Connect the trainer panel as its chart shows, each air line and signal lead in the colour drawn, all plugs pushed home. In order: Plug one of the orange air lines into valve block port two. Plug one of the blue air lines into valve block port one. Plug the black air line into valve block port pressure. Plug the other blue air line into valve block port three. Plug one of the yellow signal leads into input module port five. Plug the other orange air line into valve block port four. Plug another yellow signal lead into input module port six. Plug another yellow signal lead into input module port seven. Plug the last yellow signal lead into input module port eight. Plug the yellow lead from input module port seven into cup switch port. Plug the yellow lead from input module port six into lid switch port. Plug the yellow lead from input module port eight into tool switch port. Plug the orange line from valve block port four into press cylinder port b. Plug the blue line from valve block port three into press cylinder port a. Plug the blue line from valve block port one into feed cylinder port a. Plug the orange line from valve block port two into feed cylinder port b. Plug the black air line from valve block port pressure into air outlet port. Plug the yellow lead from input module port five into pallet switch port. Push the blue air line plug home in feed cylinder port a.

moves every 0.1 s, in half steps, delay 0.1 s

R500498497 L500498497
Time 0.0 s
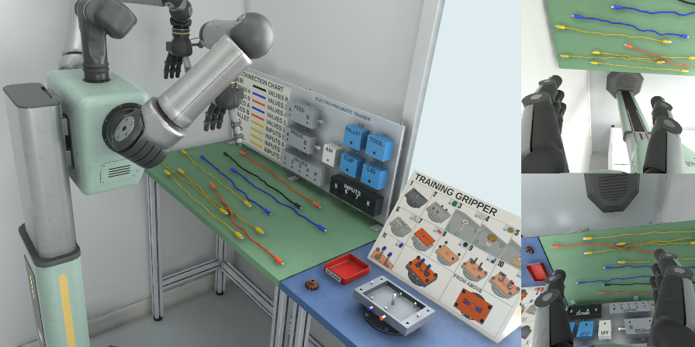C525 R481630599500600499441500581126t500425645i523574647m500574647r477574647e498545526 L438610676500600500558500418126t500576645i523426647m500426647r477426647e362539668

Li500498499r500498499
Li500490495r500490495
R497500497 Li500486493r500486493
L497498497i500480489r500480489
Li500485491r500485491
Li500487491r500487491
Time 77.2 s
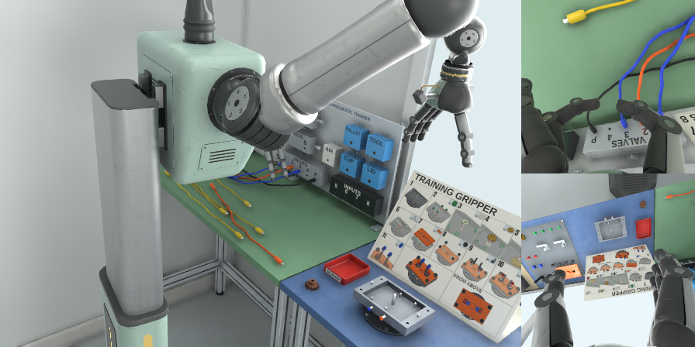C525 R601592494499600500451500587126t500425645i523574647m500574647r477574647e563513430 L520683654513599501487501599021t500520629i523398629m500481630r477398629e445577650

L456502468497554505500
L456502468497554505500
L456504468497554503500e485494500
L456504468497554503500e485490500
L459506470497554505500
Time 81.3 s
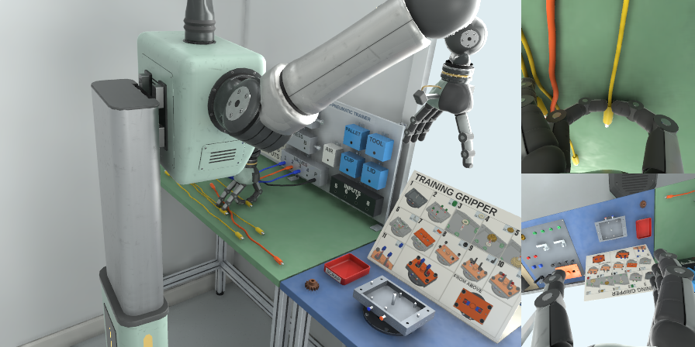C525 R601592494499600500451500587126t500425645i523574647m500574647r477574647e563513430 L500711638498599489582508556003t500513626i523402633m500492628r477397628e449586649

Li500506505
L496500499i500507505m500523484
L496486499t500486492r500506505
L498470499i500507504r500506505
L498460499t500487493i500507504m500522485r500506505
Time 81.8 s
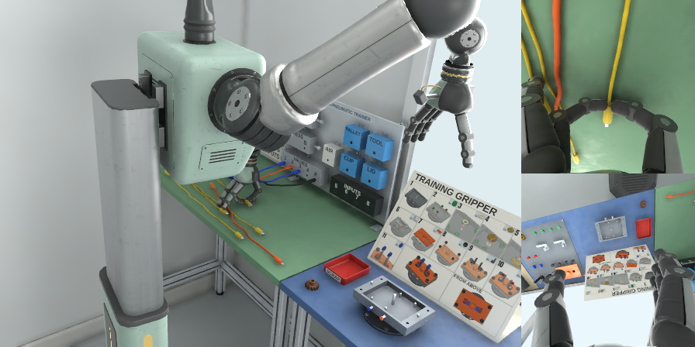C525 R601592494499600500451500587126t500425645i523574647m500574647r477574647e563513430 L499708638498599490582508556003t500513627i523410638m500492629r477402633e448584649

L499460498t500490495i500507504m500517489r500506505
L499474498t500493498i500507504m500512494r500507505
Li500507504r500507504
Li500506503r500507504
Li500505503r500507504
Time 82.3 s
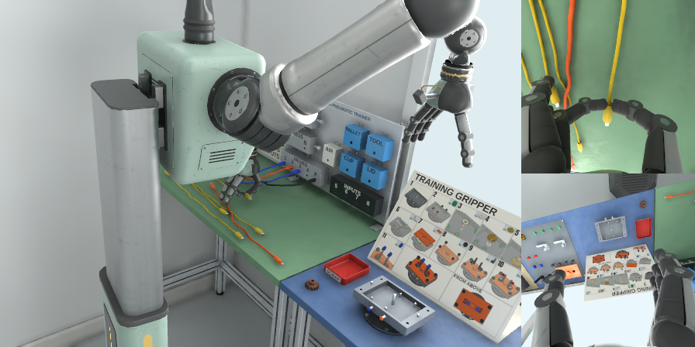C525 R601592494499600500451500587126t500425645i523574647m500574647r477574647e563513430 L500703638498600490582507556004t500513628i523420644m500492631r477412639e445582650

Lm500513492r500507504
Li500502501r500507504
L503492495500496500500r500507503
L512478491502490499500
L525460485501482498500
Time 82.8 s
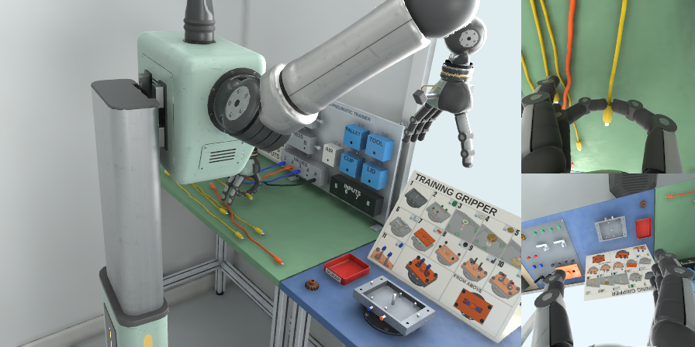C525 R601592494499600500451500587126t500425645i523574647m500574647r477574647e563513430 L501701637499600490580507559004t500513629i523423646m500492631r477422645e445581650

L533440483499470498500
L539434477499460498500
L542442472501454498500t500492495i500499499m500514491
L551456468501450498500t500490494m500517489
L562474461501450498500t500488493m500519487
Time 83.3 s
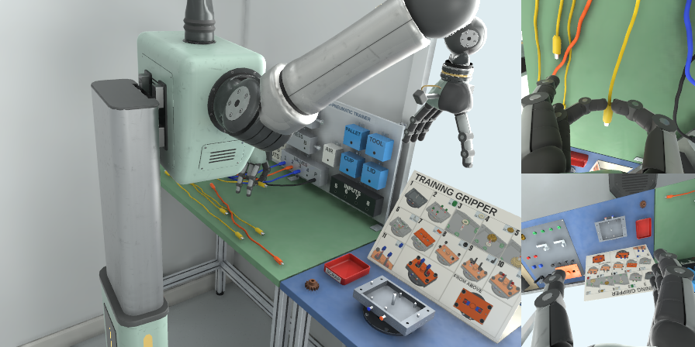C525 R601592494499600500451500587126t500425645i523574647m500574647r477574647e563513430 L513686631505600492552505585004t500513628i523423645m500492631r477423645e446578650

L571490456502450499500t500487492m500521485e569504496
L575498455502448499500t500485491m500523483
L578500465501448498500t500484490m500525481
L581502476501448498500
L585500492503446497500
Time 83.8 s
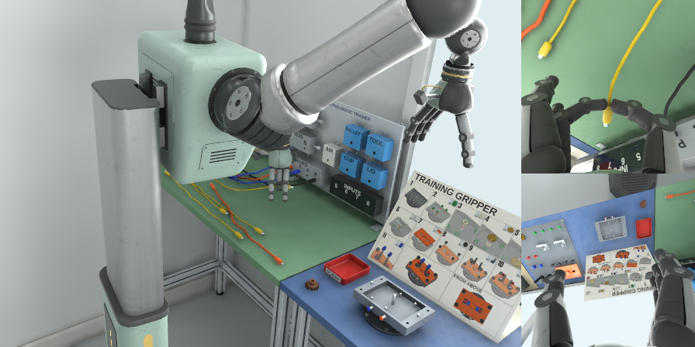C525 R601592494499600500451500587126t500425645i523574647m500574647r477574647e563513430 L534686621509600496506503600002t500512628i523422645m500492631r477423645e466581648

L586500506503446497500
L588498512503448497500
L587500514504450499500e576506467
L578508514504452499500
L562516517504460499500
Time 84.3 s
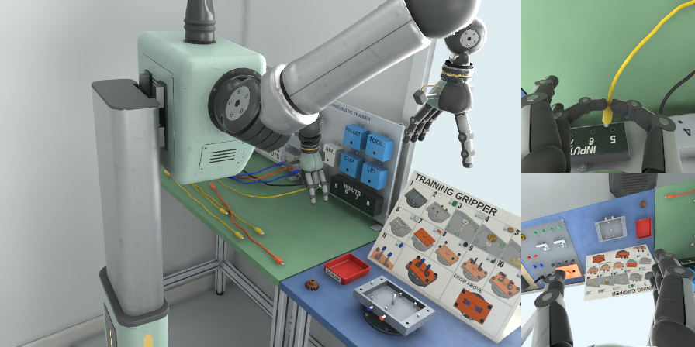C525 R601592494499600500451500587126t500425645i523574647m500574647r477574647e563513430 L558687624510599504458501591002t500512628i523422645m500492631r477423645e486585639

L544528517501470498500
L531536517501478498500
L519534516502486499500
L511524511502490499500
L505514505t500486491i500501501m500524483
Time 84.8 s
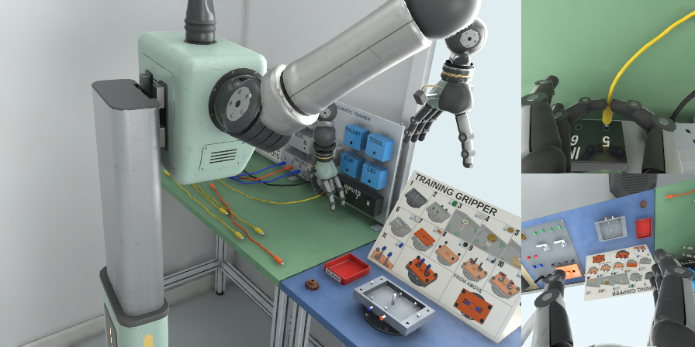C525 R601592494499600500451500587126t500425645i523574647m500574647r477574647e563513430 L567695629509599507440500580002t500512628i523422645m500492631r477423645e495591633

L501504502501498498500t500489494i500502501m500519488r500502501
Lt500493496i500503502m500514492r500503502
Li500502501r500502501
Li500499500r500499500
hold
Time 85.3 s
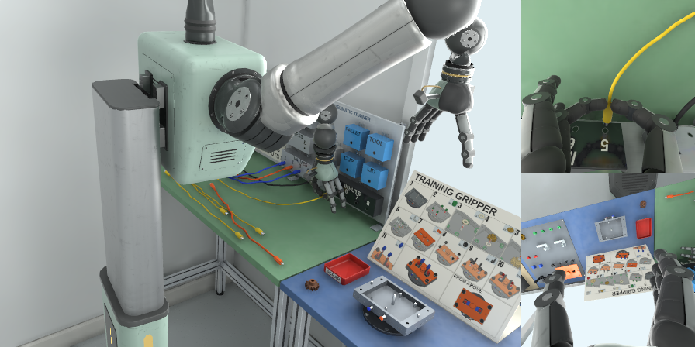C525 R601592494499600500451500587126t500425645i523574647m500574647r477574647e563513430 L567696629510599508440500580003t500513629i523424646m500492631r477424646e494591633

L500498500
L505494503
L510490506
L512492507
L511500510
L508502508
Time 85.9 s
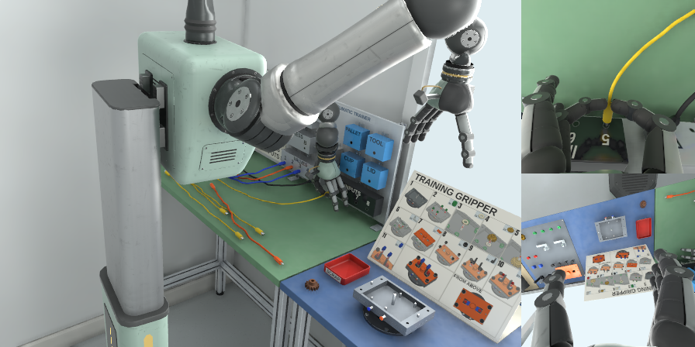C525 R601592494499600500451500587126t500425645i523574647m500574647r477574647e563513430 L570695630510599507440500580003t500513629i523423646m500492631r477423645e497591631

L506500507
L505496505
L507494504501502498500t500491495m500515490
L507494504t500489494m500518488
Lt500488492m500520486
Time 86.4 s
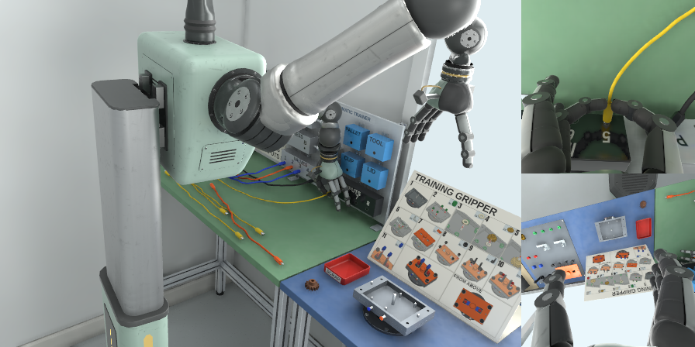C525 R601592494499600500451500587126t500425645i523574647m500574647r477574647e563513430 L572695632510599508440500580003t500513629i523423646m500492631r477423645e498591630

Lt500486491m500522484
Lt500485490m500524482
L503496503t500484489m500526480
hold
L505494505501500498500
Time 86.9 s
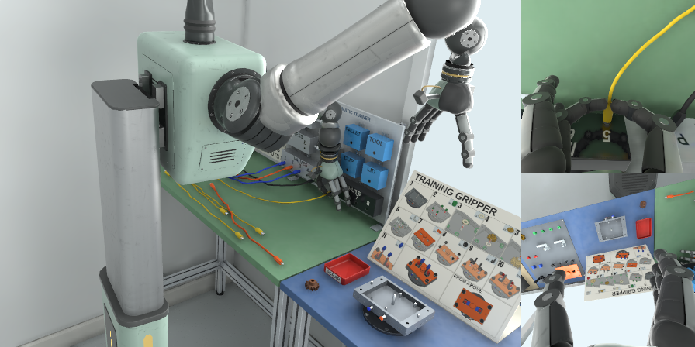C525 R601592494499600500451500587126t500425645i523574647m500574647r477574647e563513430 L572695632510599508440500580003t500513628i523423646m500492631r477423645e498591630

L510494506503500495500
L513494509
L515492510501500498500
L516492512
L516492512
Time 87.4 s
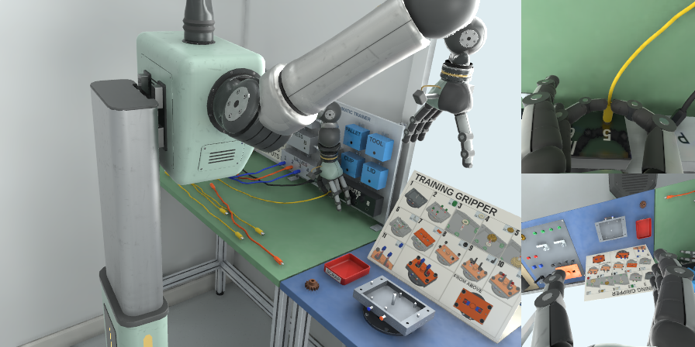C525 R600591493499600500451500587126t500425645i523574647m500574647r477574647e563513430 L572695632511599509441500581003t500513628i523423646m500492631r477423645e498591630

hold
L515494510
L510496508
hold
hold
